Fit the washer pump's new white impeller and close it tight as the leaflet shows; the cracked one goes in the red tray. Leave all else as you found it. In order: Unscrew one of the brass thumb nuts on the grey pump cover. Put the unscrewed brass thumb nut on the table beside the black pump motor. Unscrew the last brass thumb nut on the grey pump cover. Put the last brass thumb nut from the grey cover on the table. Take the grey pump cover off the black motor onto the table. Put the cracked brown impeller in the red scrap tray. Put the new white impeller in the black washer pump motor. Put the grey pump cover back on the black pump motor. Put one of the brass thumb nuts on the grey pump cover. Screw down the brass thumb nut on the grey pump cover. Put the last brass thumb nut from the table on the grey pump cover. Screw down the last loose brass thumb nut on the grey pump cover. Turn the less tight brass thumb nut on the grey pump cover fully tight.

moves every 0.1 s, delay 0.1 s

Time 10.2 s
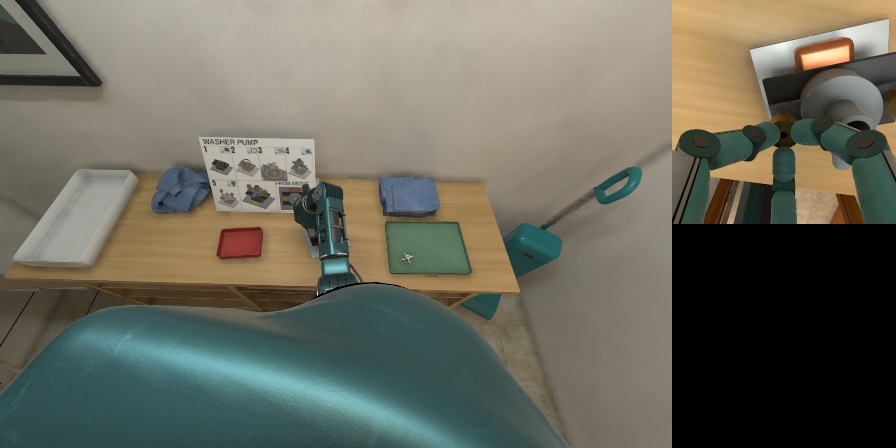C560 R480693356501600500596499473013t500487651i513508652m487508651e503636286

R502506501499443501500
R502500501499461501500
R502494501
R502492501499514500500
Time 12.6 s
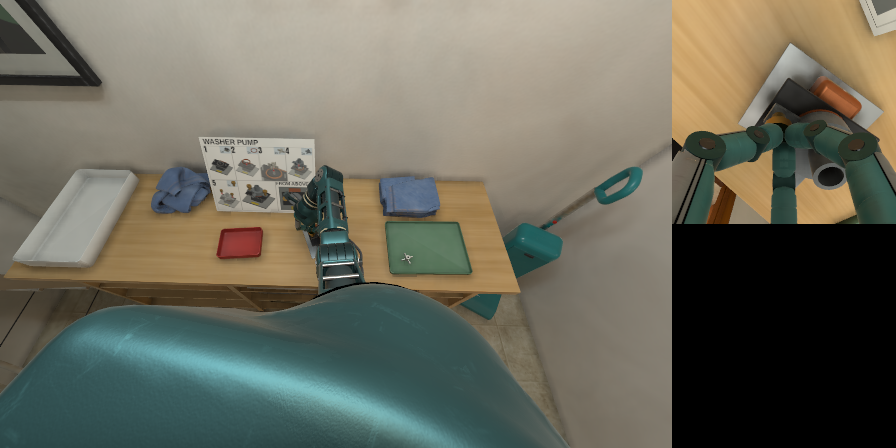C560 R481693357499600502590500544004t500490651i509505651m491505651e502627299

Rt500491504i505503502m495503502
Rm495503503
R501502496499499499500t500490505i506503503m495503503
R501495496499500499500i503502502m495503503
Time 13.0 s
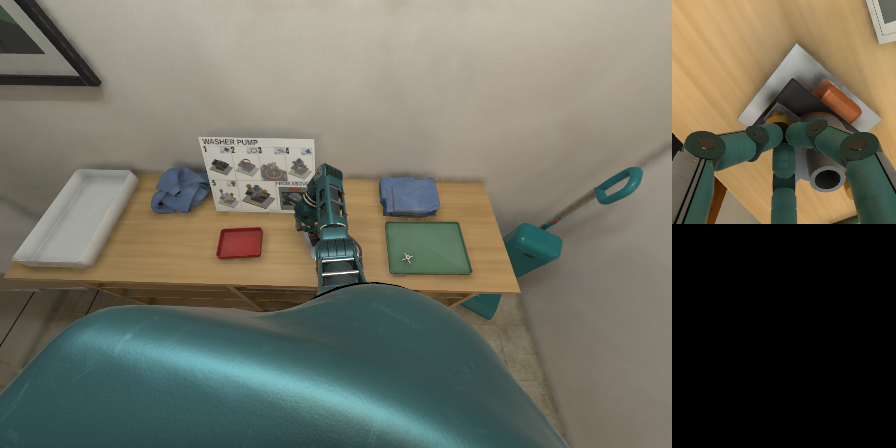C560 R481693356499600501588501548006t500489651i511506652m490506651e502626300

R500494497499516500500t500491504i499500500m495503502
R500496499500538500500t500497501i498499499m500500499
R500499499500552500500t500505498m502499499
R500499498500556501500t500507497m503498499
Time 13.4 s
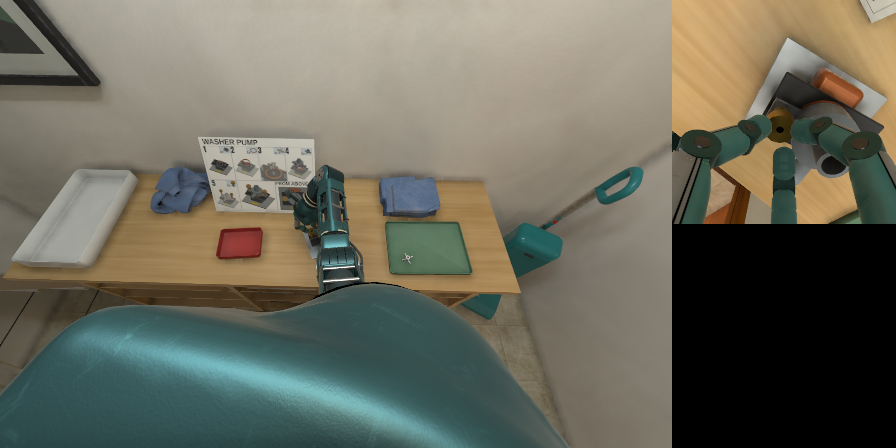C560 R481691355501600500597499523018t500479656i513507653m485508654e503630293

R500500498500556500500
R499500499500557500500
R499500500500557500500t500501499
R499501500500556500500
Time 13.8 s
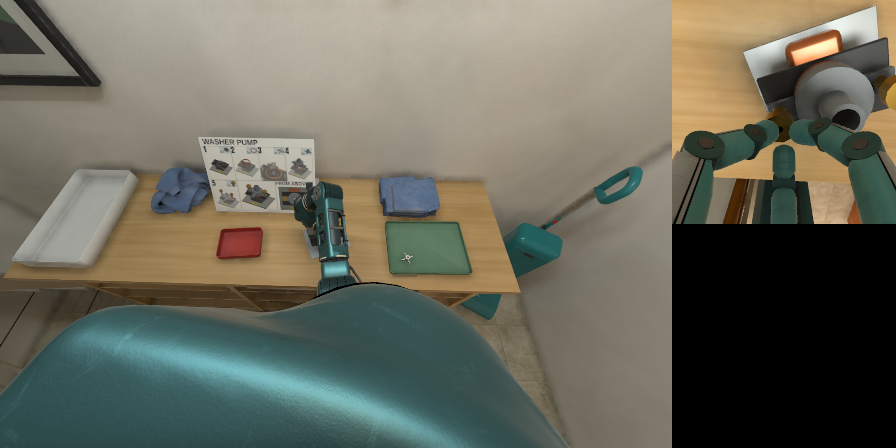C560 R481691355500600499583499444011t500486653i512507653m488507653e502638281

R499505500501539500500
R499511500501516499500
R500511499500488499500
R501507499500463499500
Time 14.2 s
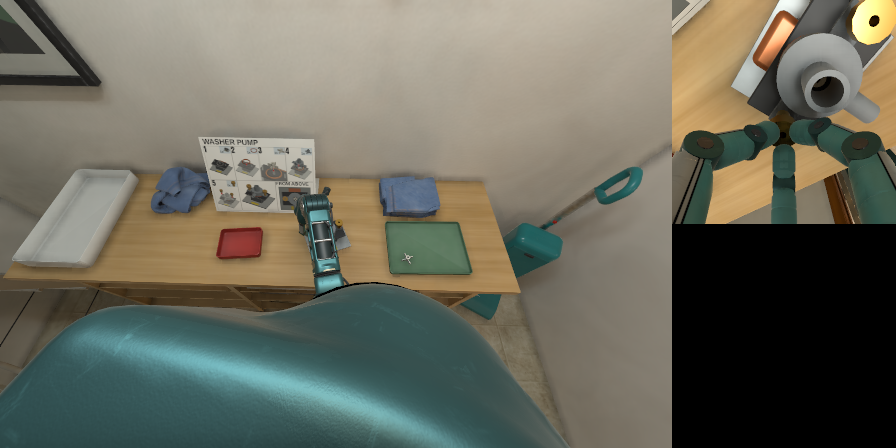C560 R481692355499600500540500408010t500487652i512507653m489506652e501640275

R502507500499449500500
R502507500499444500500i499499500m497502502
R502507500500442500500
R502506500500441500500
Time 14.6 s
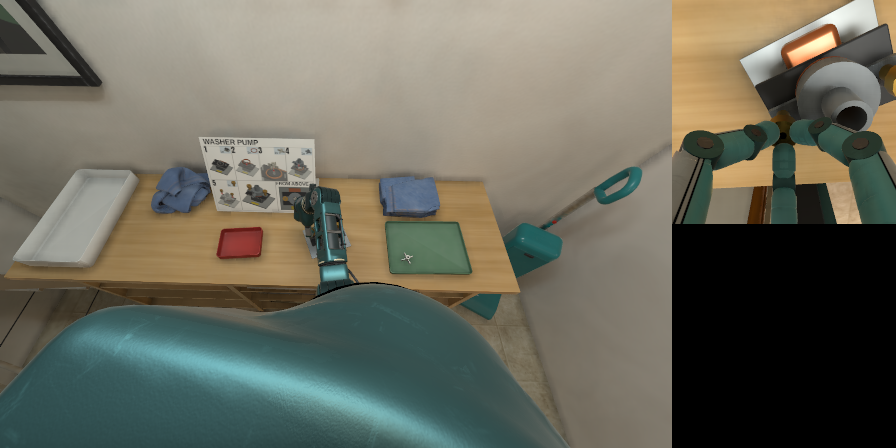C560 R481693356500600500587500450009t500487652i512507653m490506651e503638282

R502506500499442501500m496502502
R502506500498442501500i499499499m495503503
R501502499498456500500
R500497499499479500500
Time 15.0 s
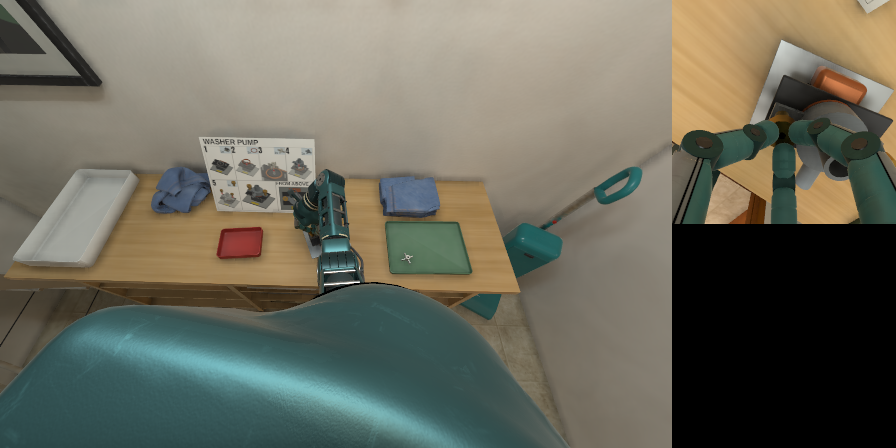C560 R481693356500600501595500531009t500486652i512507652m491505651e503629297

R500494499499509500500m494503504
R501495499500536500500m495503503
R501497498500551500500m501500500
R500499498500556501500m503498498
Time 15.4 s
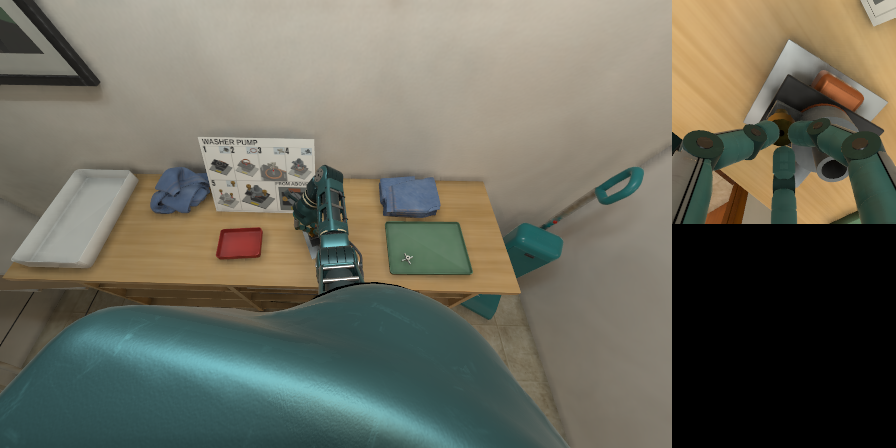C560 R481691355501600500597499525012t500486652i511506652m485508654e503630294

R499500499500556500500i500500501
R499501500500556500500
R499501500500557500500
R499500499500557500500
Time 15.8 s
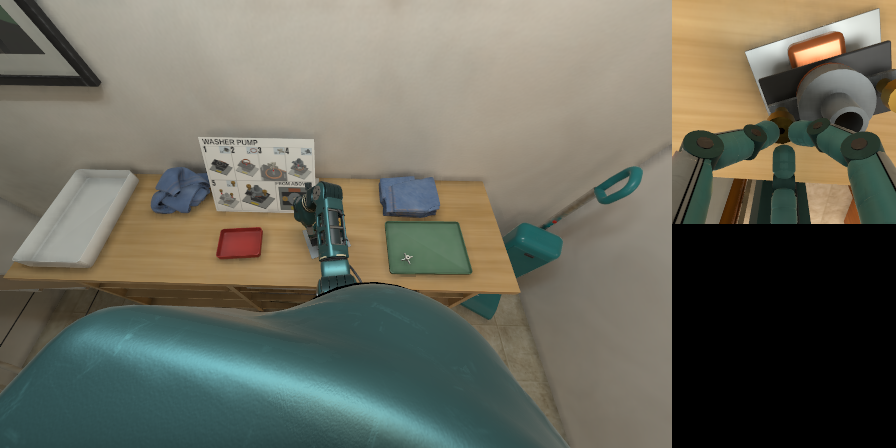C560 R481691355500600499589499455010t500487652i511507652m488507653e502638281

R499503500501542500500
R499510500501519500500
R500512499500491499500
R500509499500465499500
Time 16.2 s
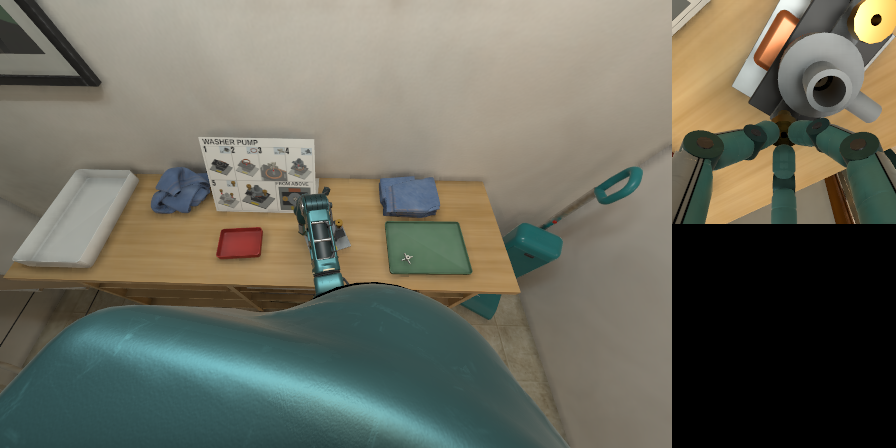C560 R480692356499600500540500408010t500487652i511507653m488507653e500640275

R501509499499449499500i501501500
R501509500499443500500i502501501
R500509500499442501500
R501508500499442501500m498501502
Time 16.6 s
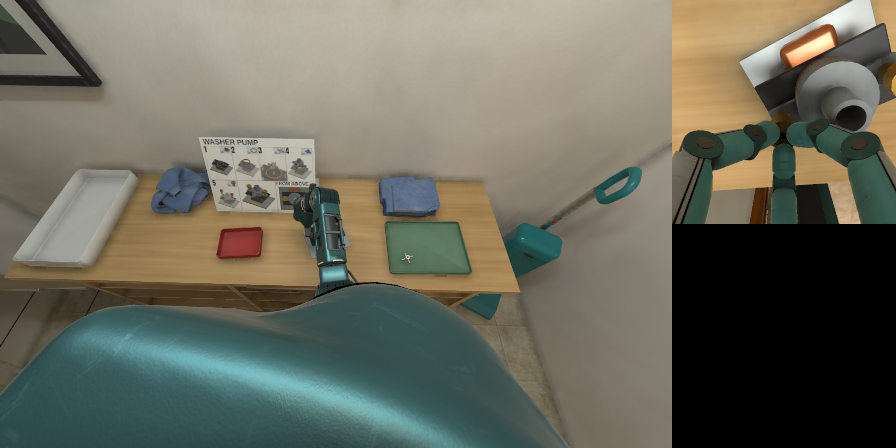C560 R480693356501600500580500440008t500487652i510506651m490506651e502638282

R501508500499442500500i503502502
R501508500499442500500
R501504499498454501500i503502503m497502503
R501498499498476501500i504502503
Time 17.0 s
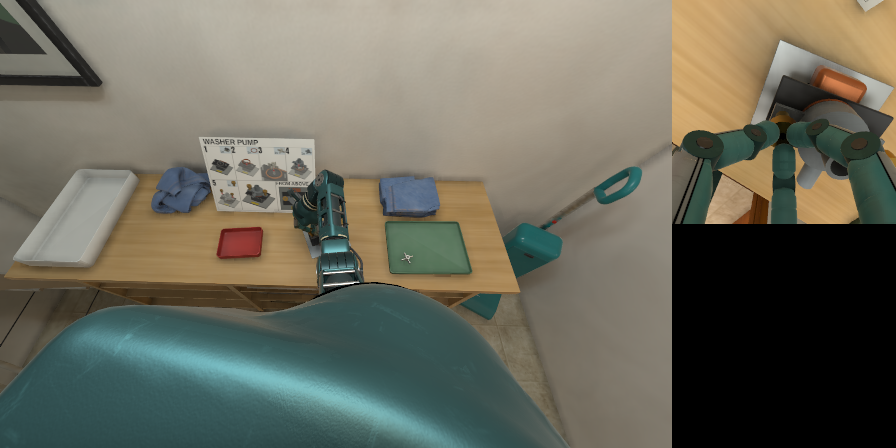C560 R480693357501600501596499529008t500487652i510506651m490506651e502629296

R501495500499505500500m496502503
R501495500500533500500m496502502
R500497498500550500500i500500499m500500499
R500499497500556501500i498499499
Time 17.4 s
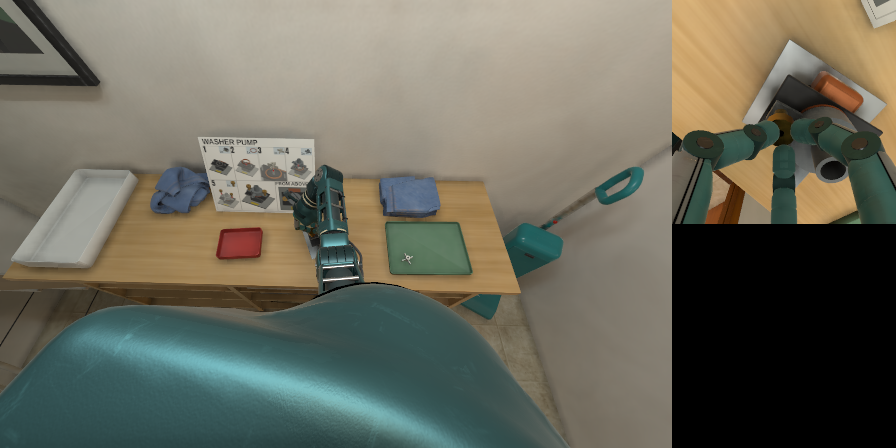C560 R481691355501600500593500536012t500486652i513508654m487507654e503630294

R499500498500557501500m502499499
R499500500500557500500
R499500501500556500500
R499500500500556500500
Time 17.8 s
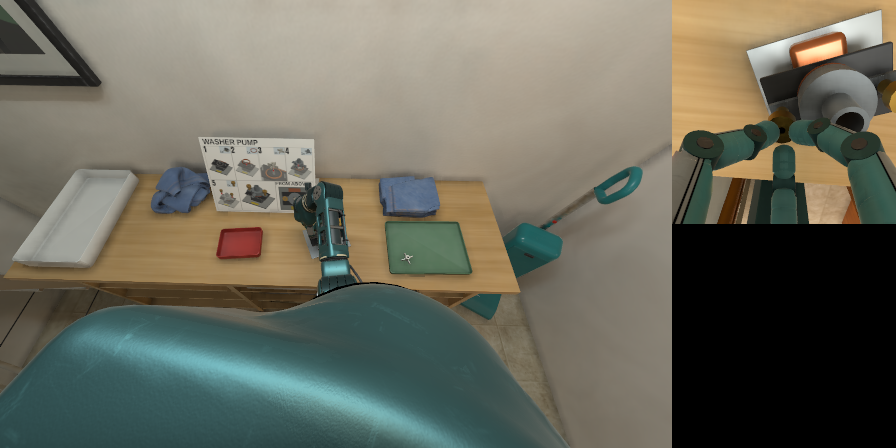C560 R481691355500600499585500447011t500487652i512507653m488507653e502638281

R499504499501544500500
R499510499501522499500
R500511499500494499500
R501509499499467500500
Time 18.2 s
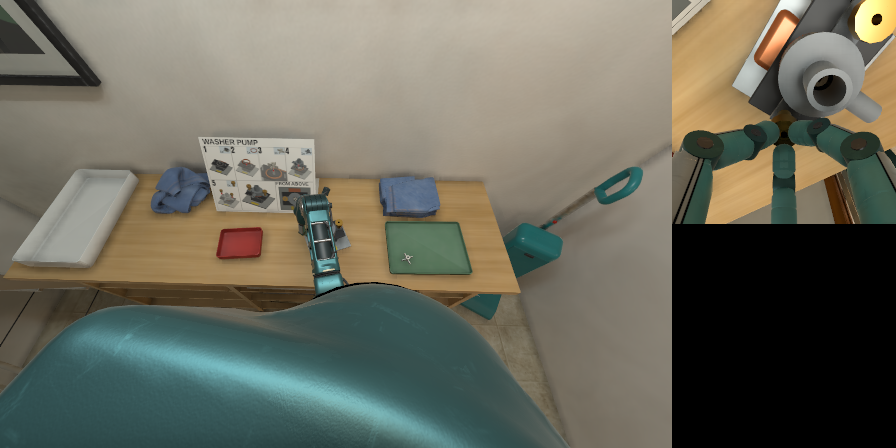C560 R480692355499600500541500409010t500487652i512507653m489507653e500640275

R501509500499451500500
R501509500499444500500
R501509500499442500500i501501501m499501501
R501509500499441500500m498501501
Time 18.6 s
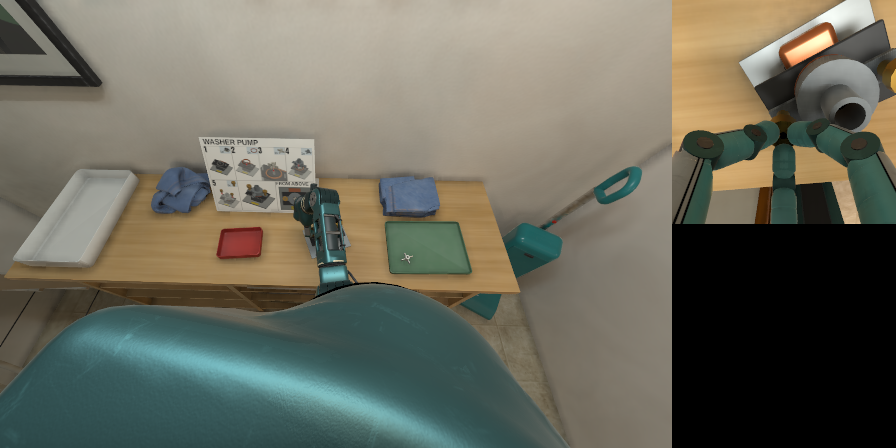C560 R480692356500600500585500447009t500487652i511506652m489506652e502638282

R500509500499441501500
R501508500499442501500i502501502
R501508499499453501500i503502502m497501502
R500508499498474501500
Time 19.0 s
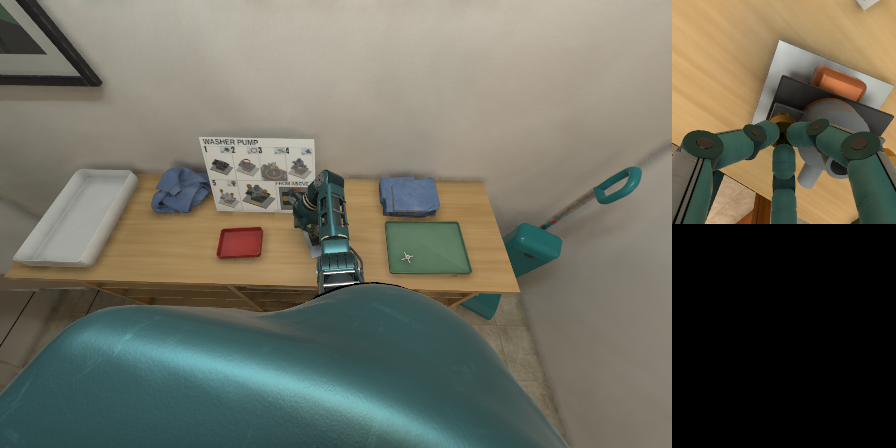C560 R480692357500600501596499528008t500486652i510506651m490506651e502629296

Rm497502503
Ri504502503
Rm496502503
R501505499i505503503
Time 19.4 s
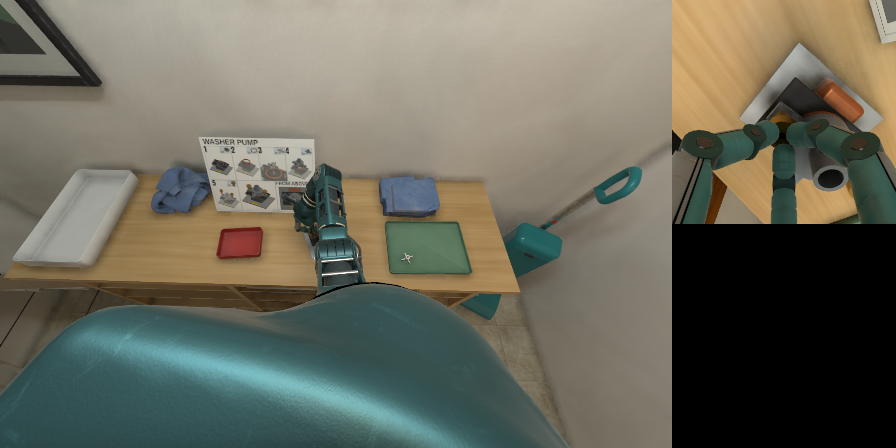C560 R480692356500600500588500548008t500486653i510506651m490506651e501626300

R501499499t500501500i505503503m495503503
R501495499499510500500m495503503
R501495500500532500500i505503503m496503503
R501498499500549500500i499500500m501500500
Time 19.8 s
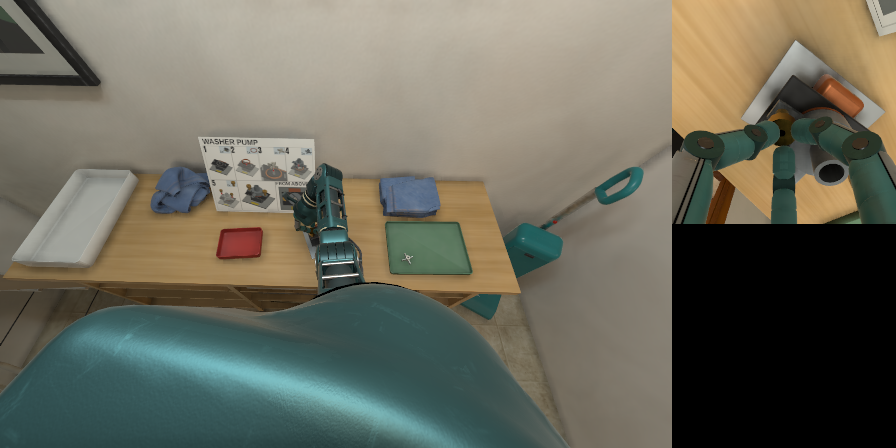C560 R481691355500600500593500537014t500487653i514508654m486508654e502627297

R500499497500555500500i497499498m503499498
R499499498500556500500
R499500499500556500500
R499501500500557500500
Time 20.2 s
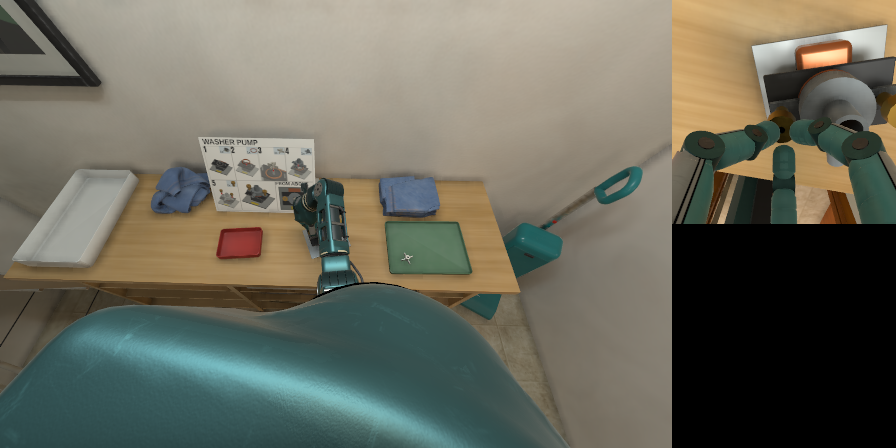C560 R481691355500600499591499458011t500487653i512507653m488507653e503636285

R499501500501557500500
R499503500501546500500
R499509500501524500500
R500511500500497500500
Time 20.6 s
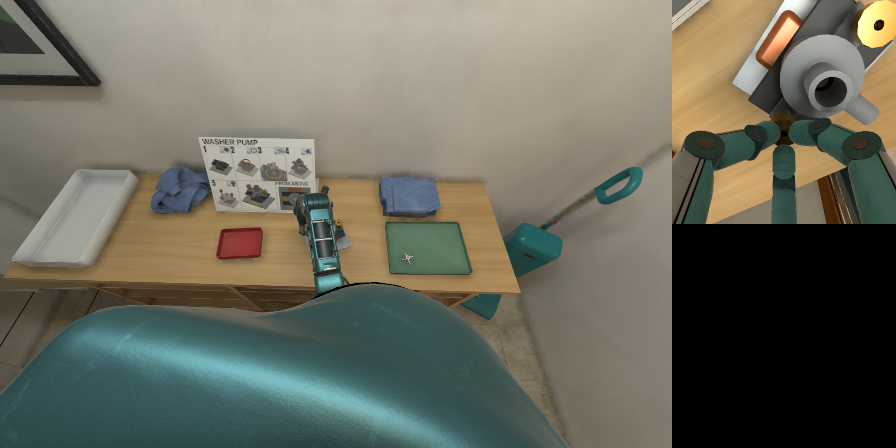C560 R480692355499600500541500409010t500487653i512507652m488507652e501640275

R500509499500470499500
R501509499499452499500i500500501
R501509499499444500500
R501508499499442500500m499501502
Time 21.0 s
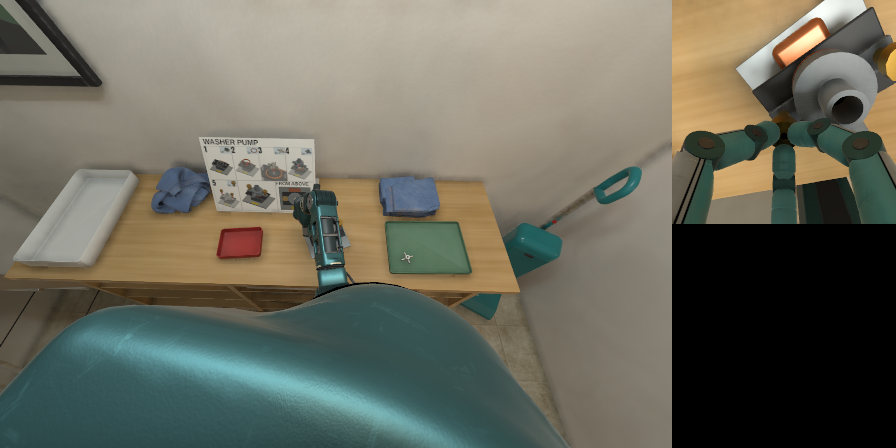C560 R480692356500600500577500436009t500487653i511506651m489506651e502639279

R501508499499441500500t500499500
R501508499499441501500i502501502
R501508499498442501500m498501502
R501506499498451501500m497502503
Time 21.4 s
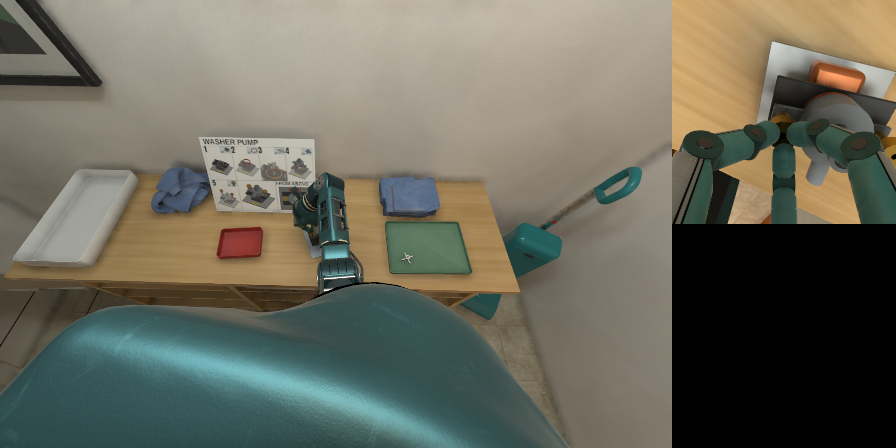C560 R480692356500600501600499505008t500487652i510506651m490506651e503632291

R501499499498472501500i503502503
R501495499499499500500m496502503
R501495500499528500500m495503502
R500497499500547500500i500500499m499500500
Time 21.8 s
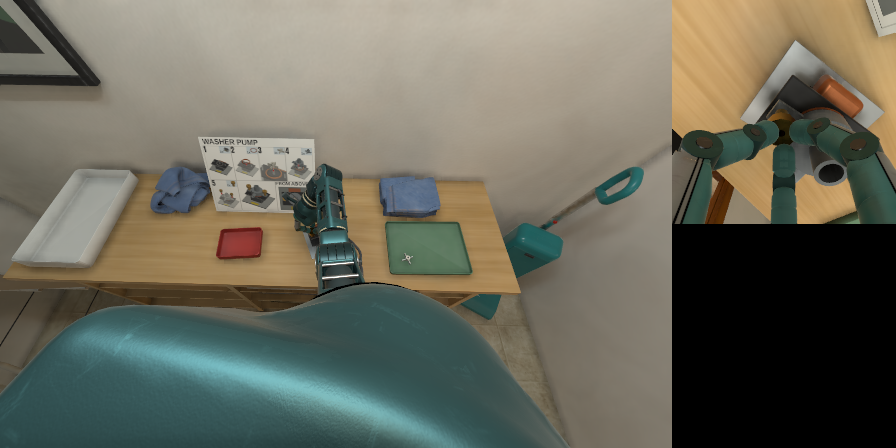C560 R481691355500600500592500538012t500486653i513507654m488507654e502627297

R500498498500555500500m501499499
R499499498500557500500
R499500499500556500500
R499501500500556500500
